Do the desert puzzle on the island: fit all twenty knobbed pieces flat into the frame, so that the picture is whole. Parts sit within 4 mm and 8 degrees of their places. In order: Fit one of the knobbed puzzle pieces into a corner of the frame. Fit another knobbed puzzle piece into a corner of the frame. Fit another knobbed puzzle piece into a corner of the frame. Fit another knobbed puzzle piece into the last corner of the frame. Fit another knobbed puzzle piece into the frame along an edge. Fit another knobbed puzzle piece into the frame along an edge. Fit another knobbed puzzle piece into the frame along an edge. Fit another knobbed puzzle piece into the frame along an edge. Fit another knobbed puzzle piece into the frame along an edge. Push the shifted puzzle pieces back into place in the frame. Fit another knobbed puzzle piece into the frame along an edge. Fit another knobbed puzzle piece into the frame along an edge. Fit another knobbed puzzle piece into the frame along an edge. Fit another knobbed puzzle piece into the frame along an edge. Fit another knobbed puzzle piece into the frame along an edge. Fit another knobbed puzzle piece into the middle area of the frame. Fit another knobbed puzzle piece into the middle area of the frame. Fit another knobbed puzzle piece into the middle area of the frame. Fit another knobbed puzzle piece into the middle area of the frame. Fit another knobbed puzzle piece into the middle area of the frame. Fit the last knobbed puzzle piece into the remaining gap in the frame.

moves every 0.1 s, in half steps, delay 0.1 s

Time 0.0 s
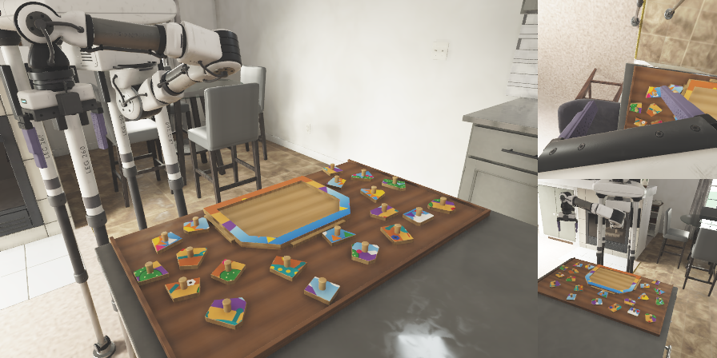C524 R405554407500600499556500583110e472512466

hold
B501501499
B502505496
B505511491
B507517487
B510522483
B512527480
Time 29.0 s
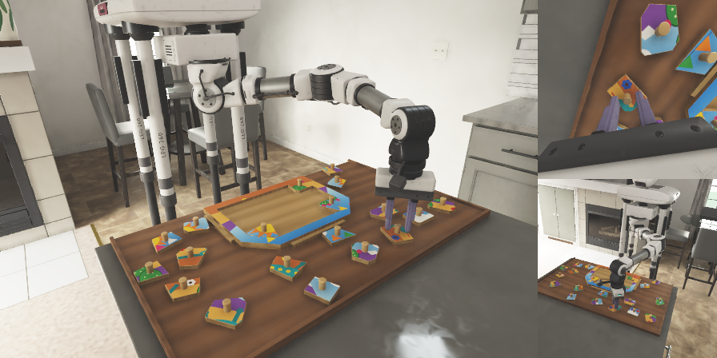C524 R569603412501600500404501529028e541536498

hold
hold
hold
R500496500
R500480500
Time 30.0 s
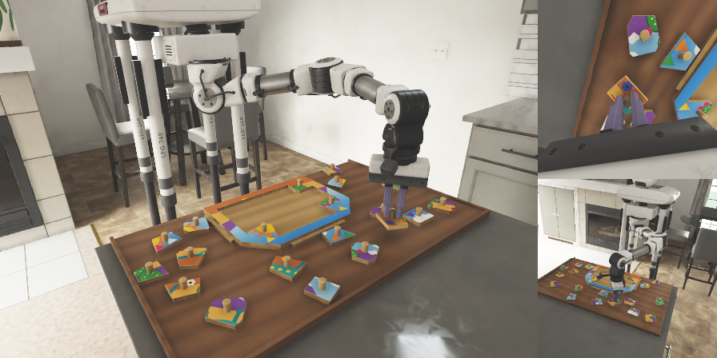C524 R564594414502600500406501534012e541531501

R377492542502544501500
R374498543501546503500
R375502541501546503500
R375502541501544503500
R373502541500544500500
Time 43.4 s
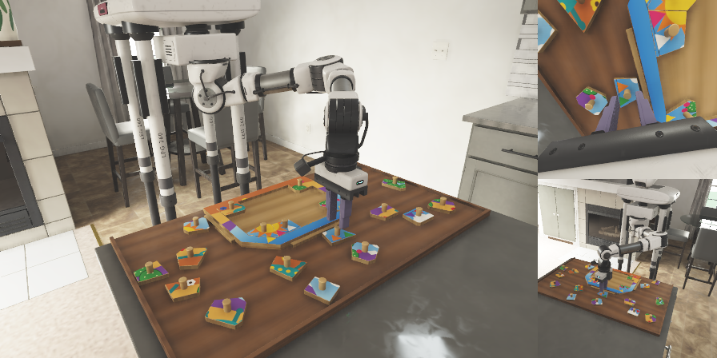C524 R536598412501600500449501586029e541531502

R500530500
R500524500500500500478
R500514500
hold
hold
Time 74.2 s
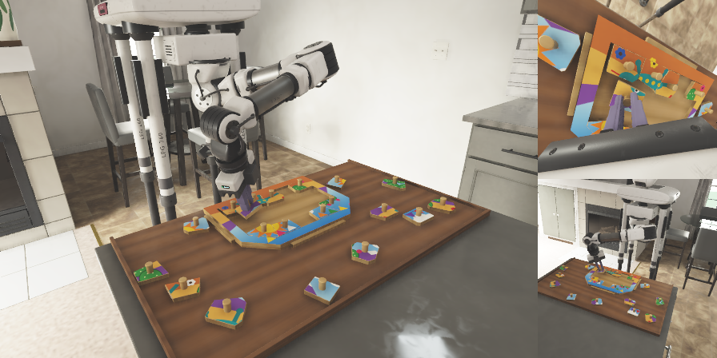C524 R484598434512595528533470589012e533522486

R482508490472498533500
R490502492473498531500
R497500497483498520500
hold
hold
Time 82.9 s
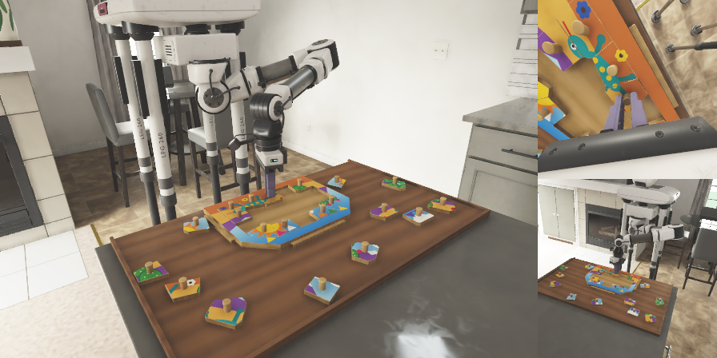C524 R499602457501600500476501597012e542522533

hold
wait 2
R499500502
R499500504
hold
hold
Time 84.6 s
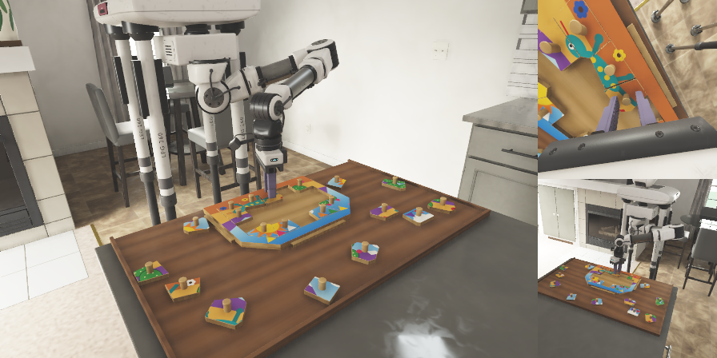C524 R499602458501600499476501597029e542522534

R500470500
R493458483500496500500
R479462453500490500500
R463474419500482500500
R451488393500476500500
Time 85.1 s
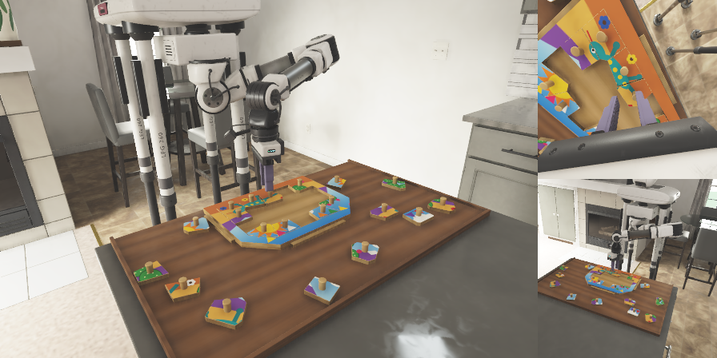C524 R496594451501600499471501596029e541518530

R444496381500474500500
R442498376500474500500
R442500376498474499500
R442500376498474499500
R442500376498474499500
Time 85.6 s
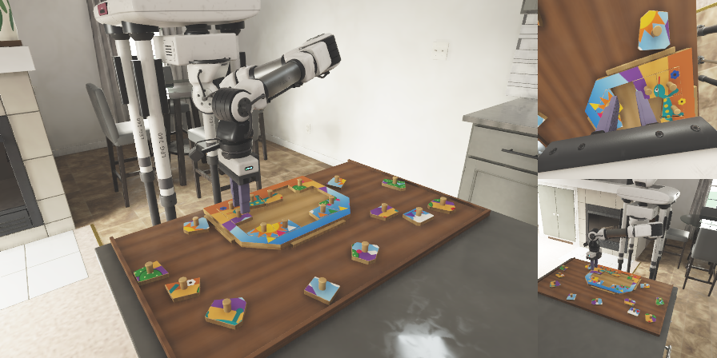C524 R481593419501600500449501586029e535517494

R442502376500472500500
R443502376500472500500
R444502375497474501500
R447506384497476501500
R455514399498478499500
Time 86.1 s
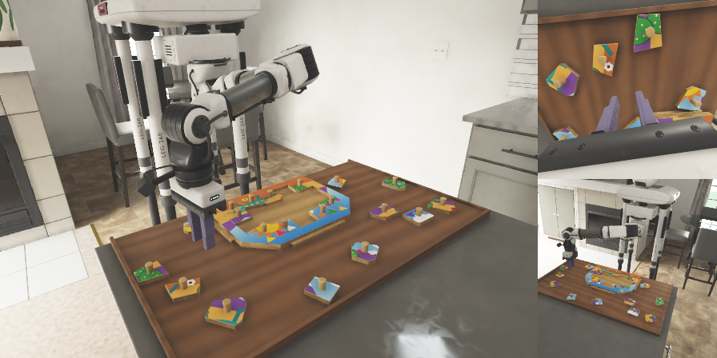C524 R466593386501600500430501571029e517521463

R467520426498484499500
R482524458498490499500
R495522482
hold
hold
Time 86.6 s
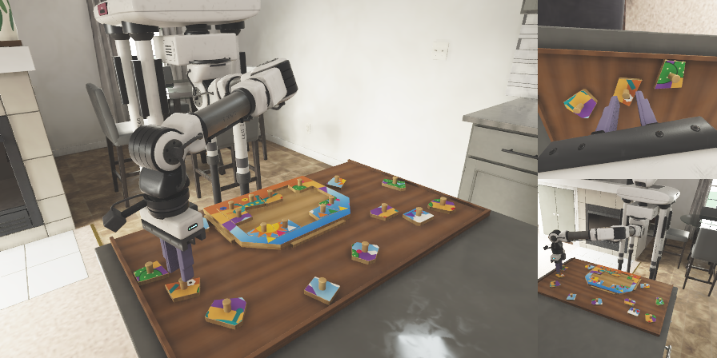C524 R460598372501600500422501563029e503527450

hold
hold
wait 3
R500512500
R503524499
R503530499
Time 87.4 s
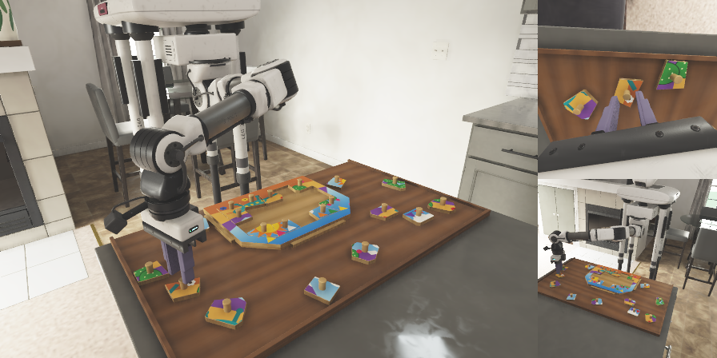C524 R460599372501600499423502563029e503528450

R502526501500500500478
R500514500
hold
hold
R500500500
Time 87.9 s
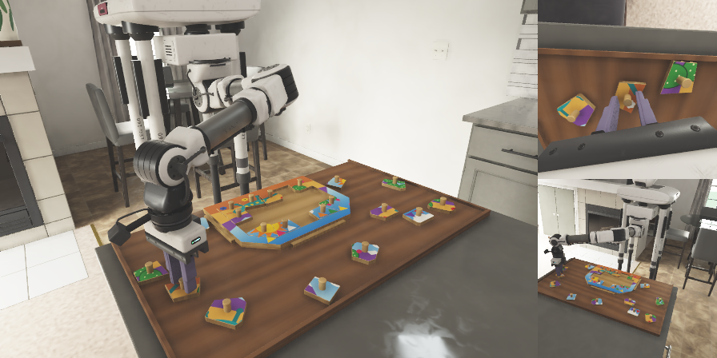C524 R460604372501600499423502563027e503530450

hold
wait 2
R500498500
R500480500
R501462503
R510448520500498500500
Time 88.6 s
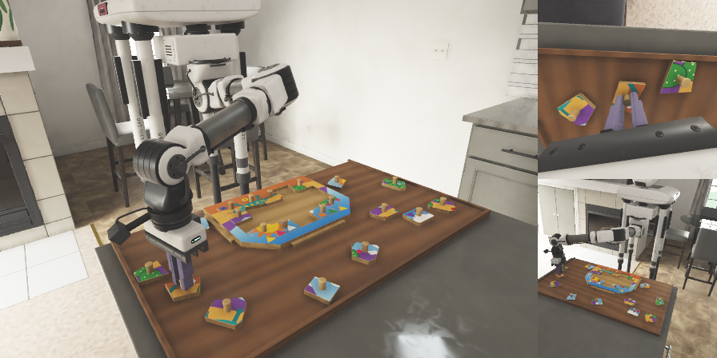C524 R460602372501600499423502563012e504530450

R522448543502496501500
R538458571502492501500
R551476596502490501500
R556490611500488500500
R558498613502488501500
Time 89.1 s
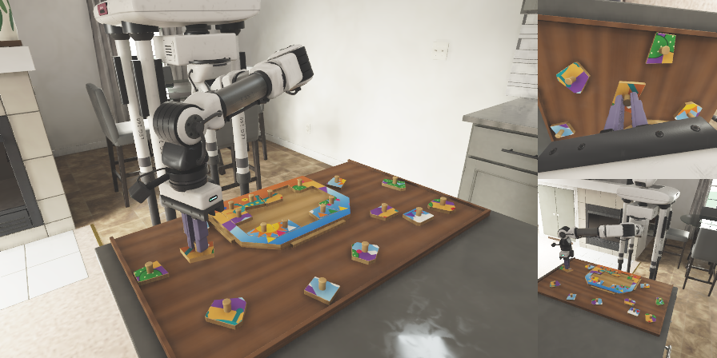C524 R467591386501600499419501559012e515520462

R556500613502488501500e577506599
R556500613502488501500e572512603
R558500613500488500500
R558500613500488500500
R556500613502488501500
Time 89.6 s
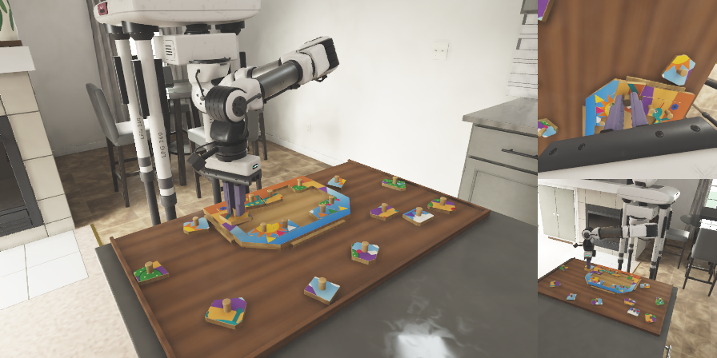C524 R482591416501600499413501550012e534518490

R556502613502490501500e535512625
R558502612502490501500e533536631
R558502612502488501500
R558504612500488500500
R555508608500488500500
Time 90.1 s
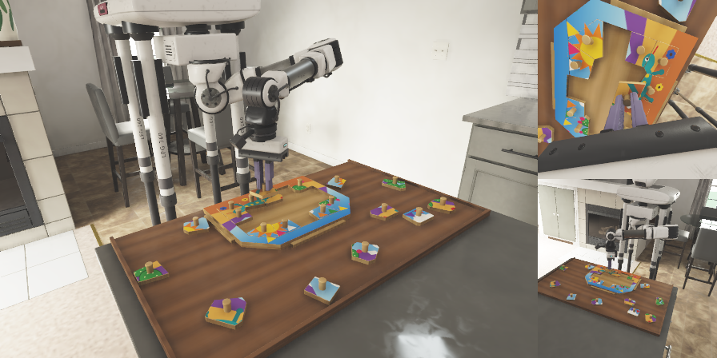C524 R497591446500600499409501541012e542520524

R545520588502490501500
R534530564503494499500
R519532533
R506528513500498500500
R501518503
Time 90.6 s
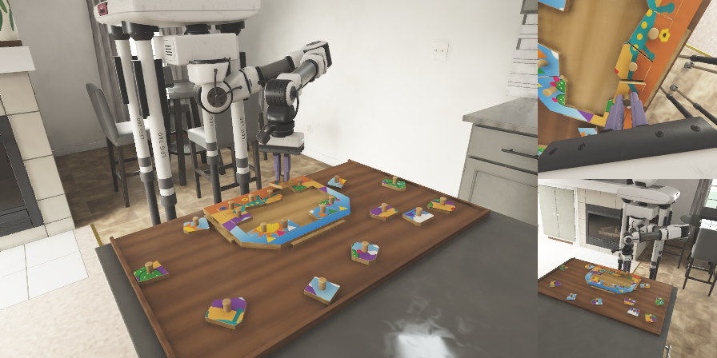C524 R508597467501600500406501534012e539523550

R500506500
hold
hold
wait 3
R500502500
R500506500
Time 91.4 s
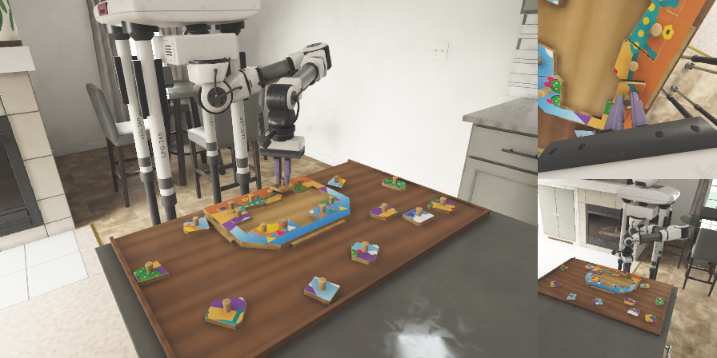C524 R508599467501600500406501534012e539525551

R500508500
R500510500
R500512500
R500512500
R500510500
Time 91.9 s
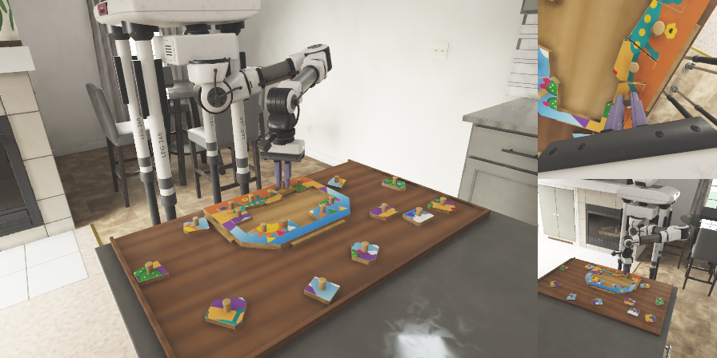C524 R508601467500600500406501534012e540526550

R497508501
hold
hold
R500502500
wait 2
R500502500500502500517
hold
R500502500500500500500
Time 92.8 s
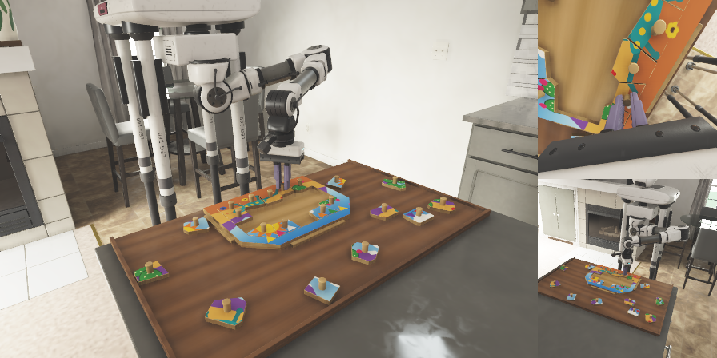C524 R508602467501600500406501534012e540526550

hold
hold
hold
R500488500
R500470500
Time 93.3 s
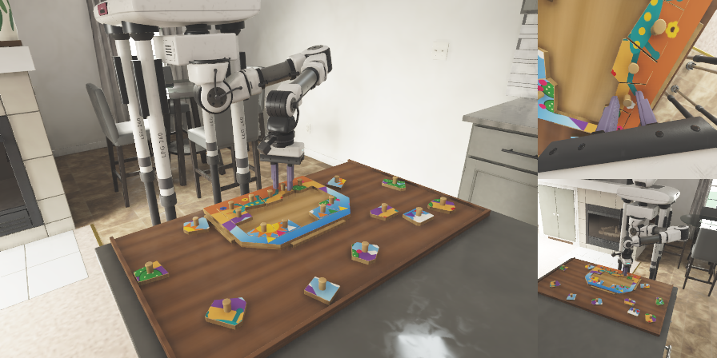C524 R508603467501600500406501534029e540526550

R515460507500498500500
R539460515500492500500
R570470523500484500500
R597484532500480500500
R612496537502478501500
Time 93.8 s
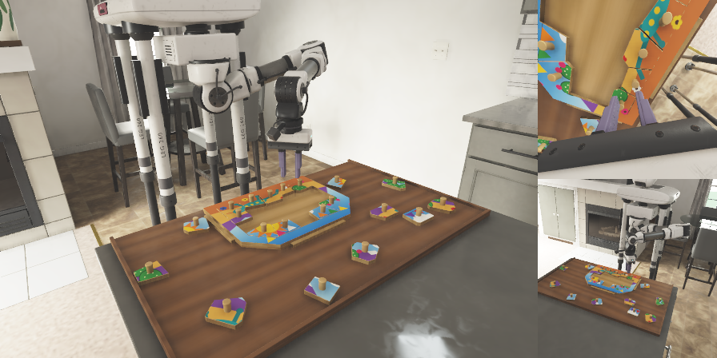C524 R516594470501600499404501528029e536523557

R614502537500476500500
R605506534501478498500
R585512530501482498500
R558518521500488500500
R532522511500494500500
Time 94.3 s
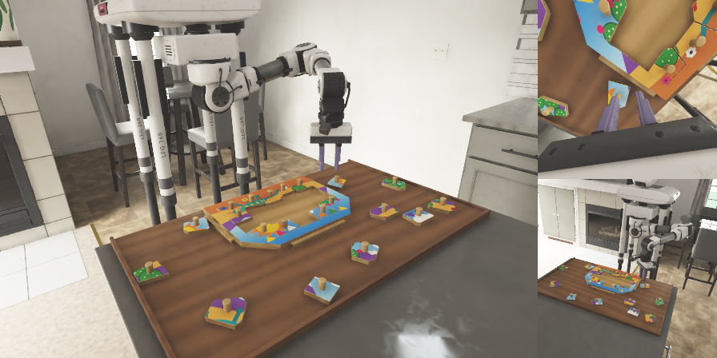C524 R543595479501600500400501509029e532525569

R513518504501496498500
R504508499
hold
hold
hold
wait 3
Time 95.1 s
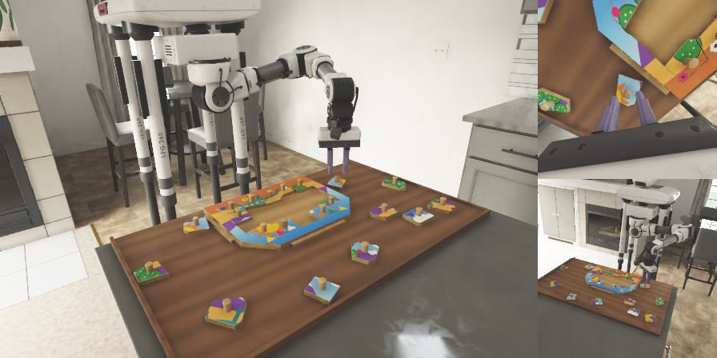C524 R548598481501600500400501506029e532527569

R500514500
R500526500
R498528499
R498524499500500500478
hold
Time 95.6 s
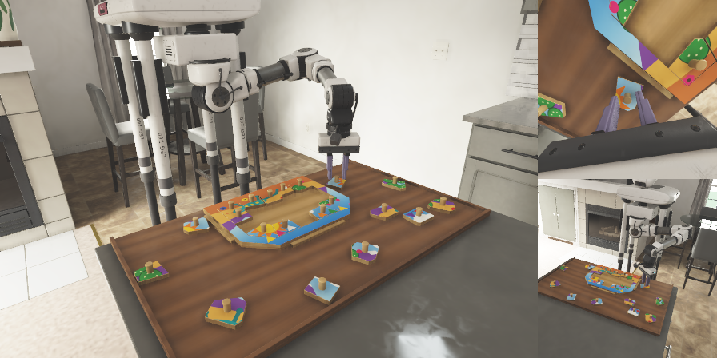C524 R547603481501600500400501506029e532529569

R500506500
hold
R500500500
hold
R500496500
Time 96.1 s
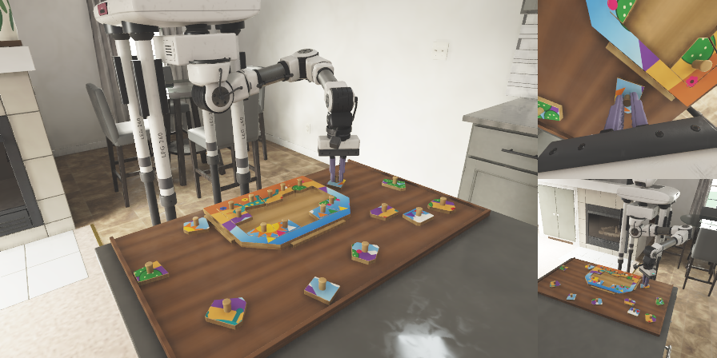C524 R547604481501600500400501506012e533530569

R500480500
R497462497
R483450486500504500500
R464446467500506500500
R437460442500510500500e520482452
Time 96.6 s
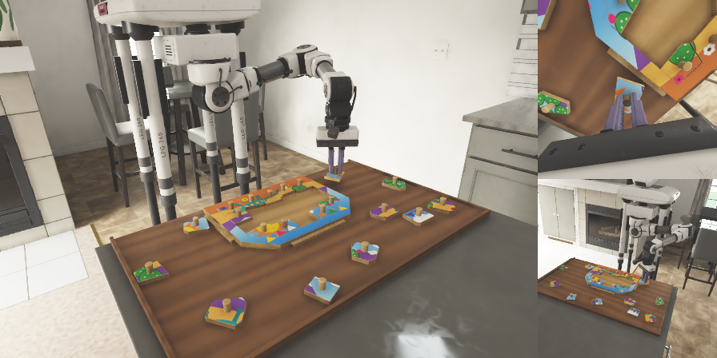C524 R545596479501600500400501507012e532526568

R418478423500514500500
R406492413500514500500
R405496410500514500500
R407498411499516502500
R407500411499516502500
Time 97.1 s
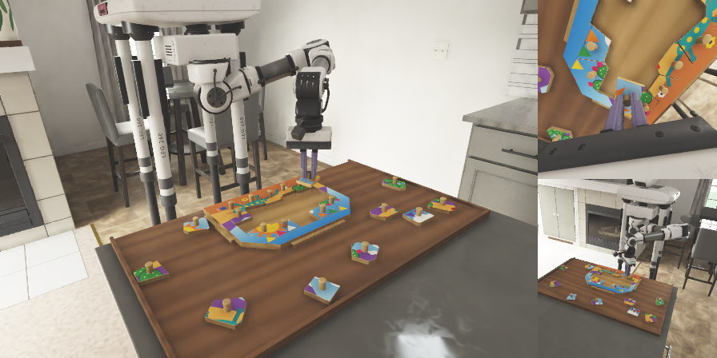C524 R522591457502600500402502520012e539522548

R407500411500514500500
R407500411500514500500
R406502413499514502500
R408506413497514501500
R423518427498512499500
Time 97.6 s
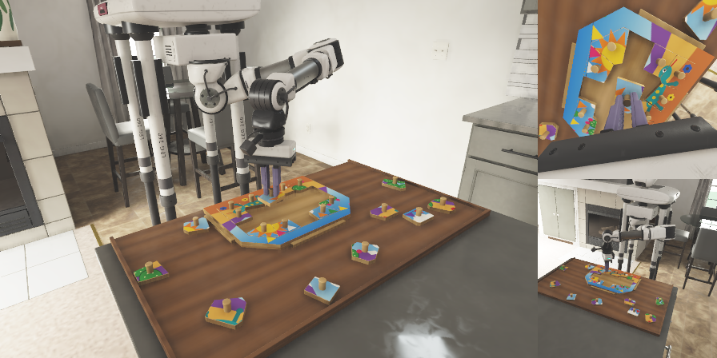C524 R498591433501600500405501533012e541520515

R442530445500510500500e485522417
R468532470e494526454
R490528491
R500518500
hold
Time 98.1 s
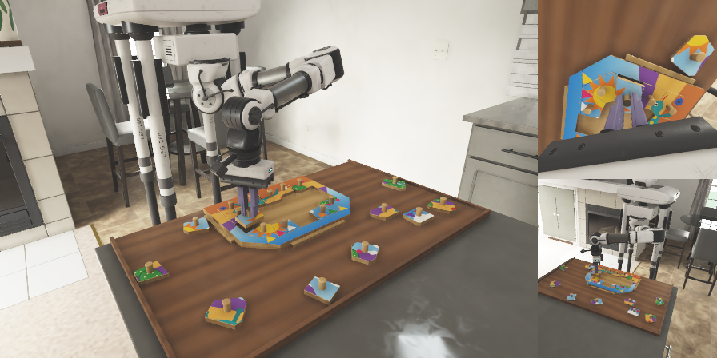C524 R487598423501600500407501538012e538525496

hold
hold
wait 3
R500502500
R500504500500502500500
R500508500
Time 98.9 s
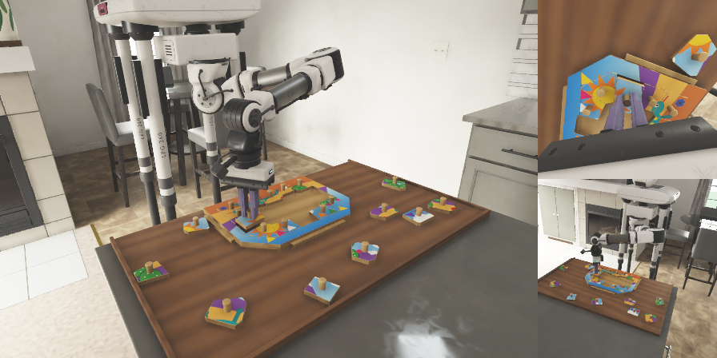C524 R487599423501600500408501538012e538525496

R500510500
R498510499
R499510497
R499510497
R501508498
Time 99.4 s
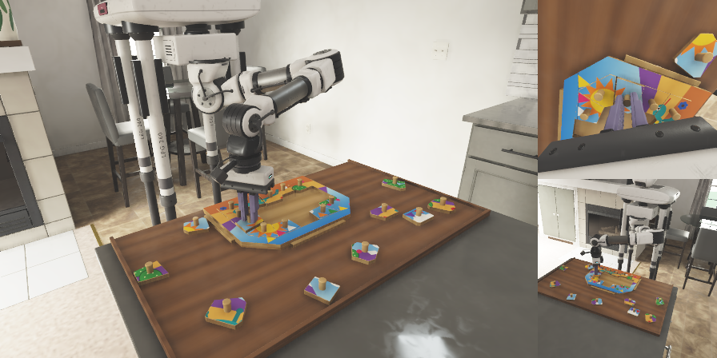C524 R487602423501600500408501539012e538526495

R501506498
hold
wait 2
R500500500500500500516
hold
hold
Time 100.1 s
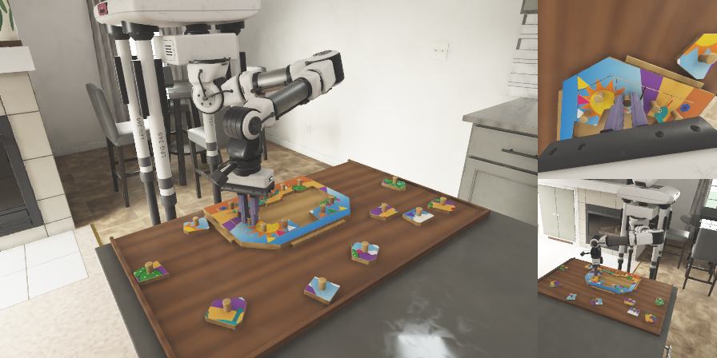C524 R487603423501600500408501539012e538527495

hold
hold
hold
R500488500
R500470500
R487458489500496500500
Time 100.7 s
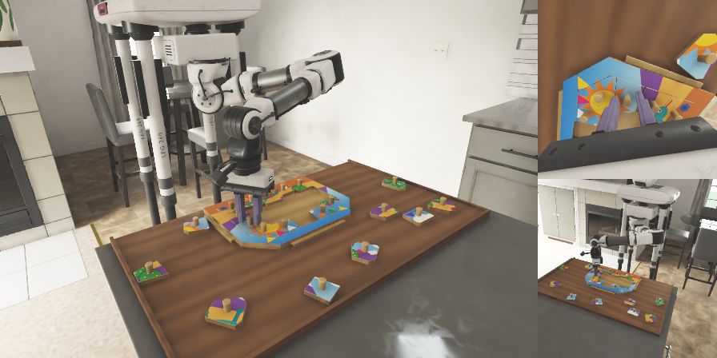C524 R487602423501600500408501539028e538527495

R464460469500490500500
R437472448500484500500
R416486428500478500500
R405494418500474500500
R399498417498474499500
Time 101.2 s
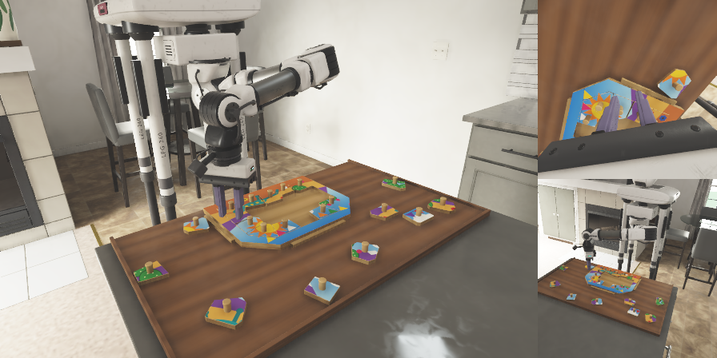C524 R475594413501600500404501528028e531522482

R399500417498474499500
R401502417500474500500
R409508424500476500500
R422514435498480499500
R446518453497484501500
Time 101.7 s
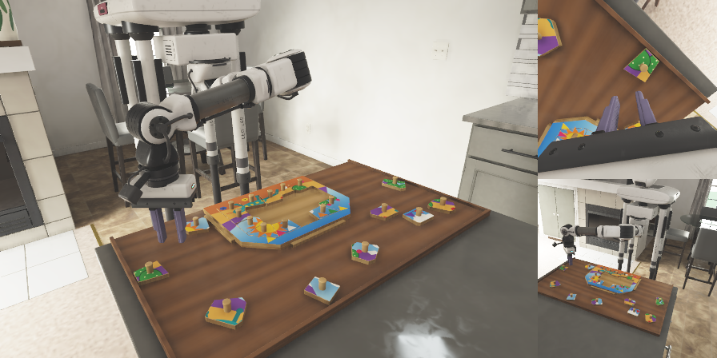C524 R449594391502600500400502505028e510524456

R471522474
R489520490500496500500
R497510497
hold
hold
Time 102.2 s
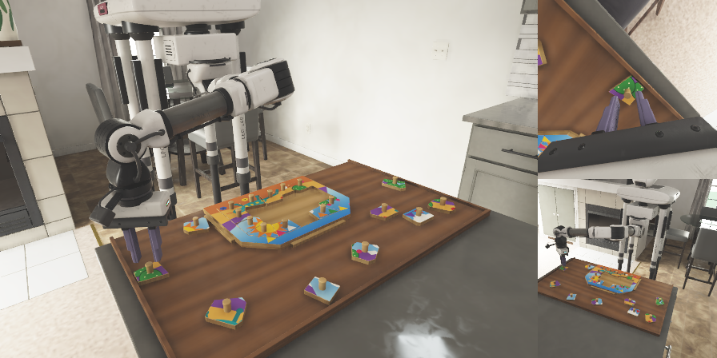C524 R441598384501600500400501497028e501527449

hold
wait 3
R500512500
R500524500
R500530500
R500526500500500500479
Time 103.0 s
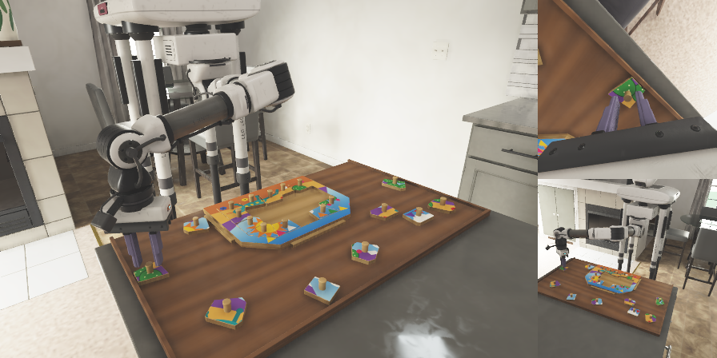C524 R441601384501600500400501497028e501528449

R500514500
hold
hold
hold
hold
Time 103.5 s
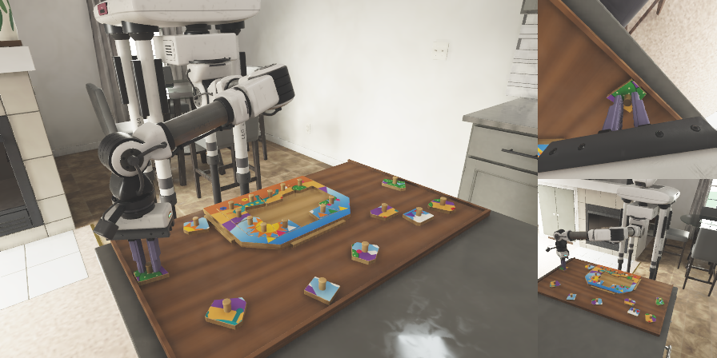C524 R441604384501600500400501497013e501530449

R500498500
R500482500
R503462503
R520446517500502500500
R541444536
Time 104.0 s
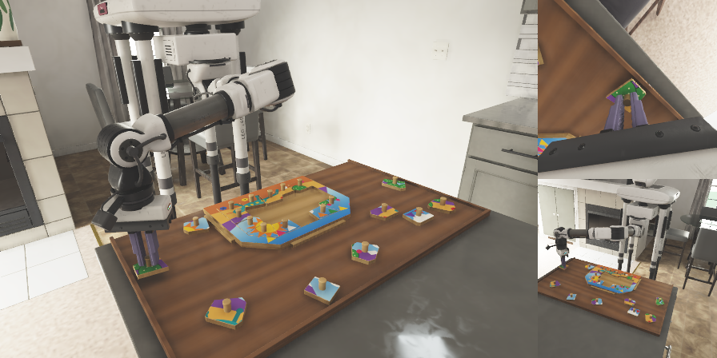C524 R442599384501600500400501497012e502528449

R569460560500502500500
R589478582
R599492591502504501500
R601498592e587494602
R601500592502504501500
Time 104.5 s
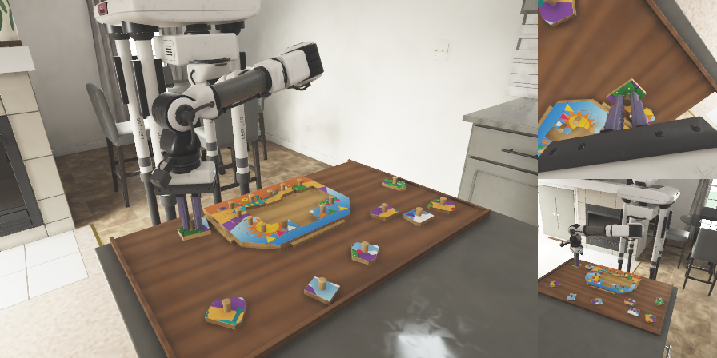C524 R462591403501600499400501500012e520520467

R602500594
R602500594500504500500
R600502594
R600502594502504501500
R600500594
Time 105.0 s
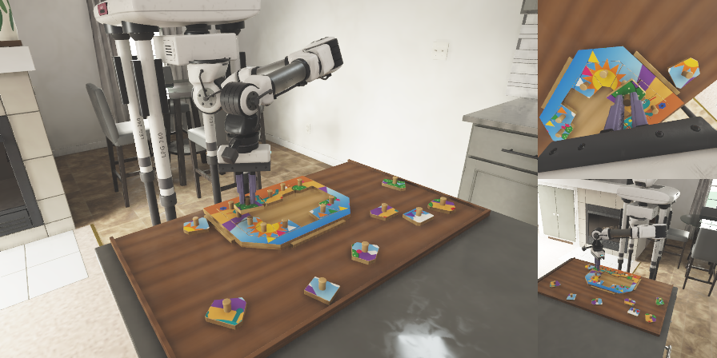C524 R489591428501600499400501503012e538519499

R600500594500504500500
R601500592
R601502592501504498500
R597506589
R585518576502502501500
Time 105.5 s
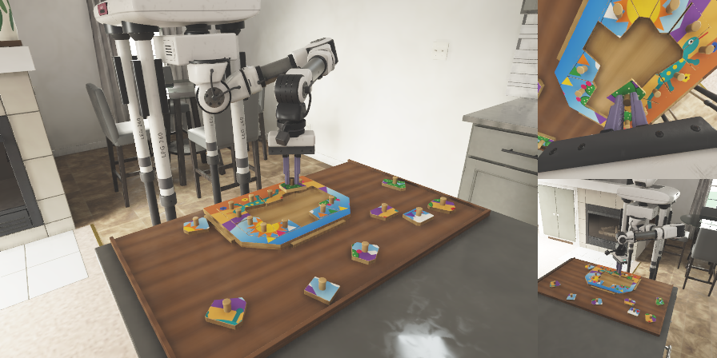C524 R516591453501600499400501506012e541521536

R567530560502502501500
R539534534
R513530511
R502520501
hold
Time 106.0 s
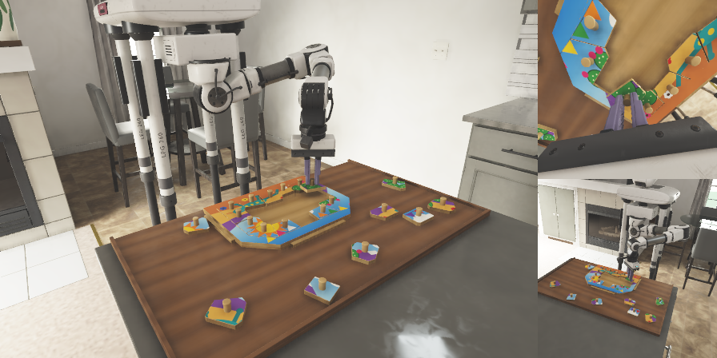C524 R527599464501600500400500507012e539525553

hold
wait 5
R500502500
R498506499
R498510499
R499512502
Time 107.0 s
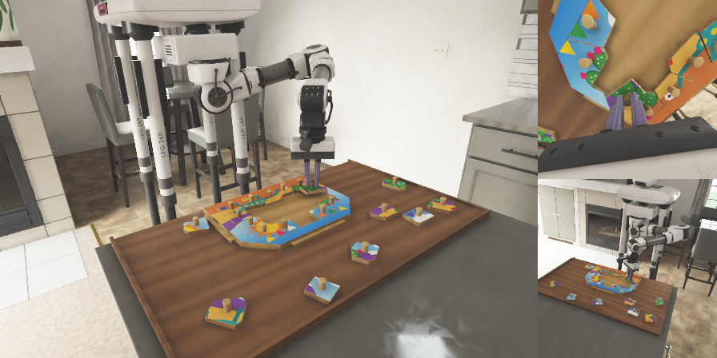C524 R527600464501600500400501507012e539526552

R501510503
R501508503
R501508503
R499506502
hold
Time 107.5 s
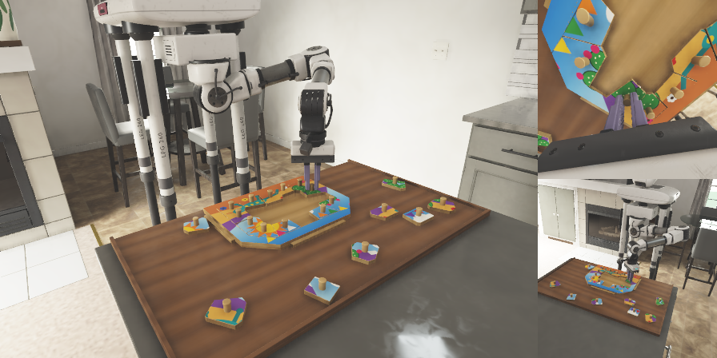C524 R527602465501600500400501507012e539527553

hold
hold
R500500500500500500516
hold
hold
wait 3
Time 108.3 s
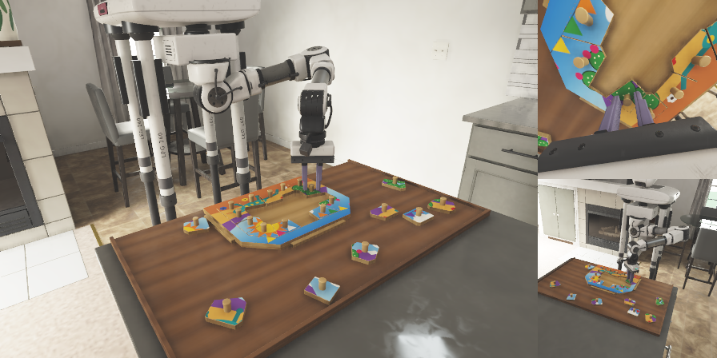C524 R527603465501600500400501507028e539527553

R500490500
R500470500
R518458504500496500500
R547460509500490500500
R583472517500480500500
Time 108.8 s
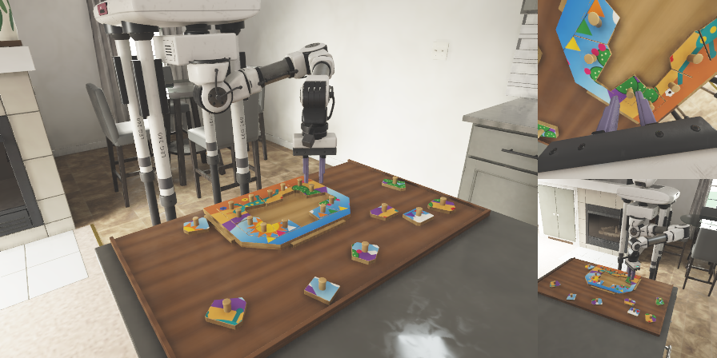C524 R530596465501600500400501505028e538525554

R611486519500474500500
R625496522500470500500
R629500523500470500500
R631500524501470498500
R631502524501470498500
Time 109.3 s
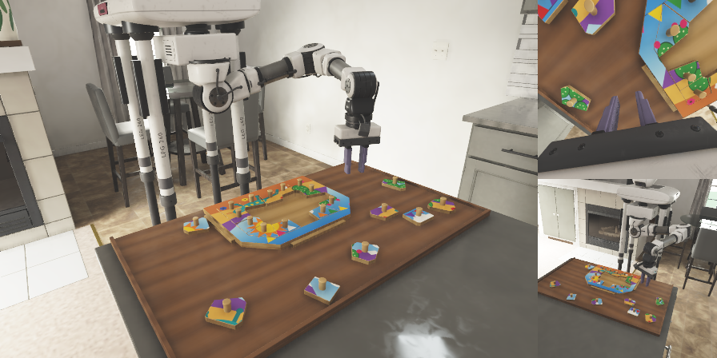C524 R561593471500600500402500480028e537525558

R620506520499472497500
R602512516499476497500
R574518512501482498500
R542522507500490500500
R518520502500496500500
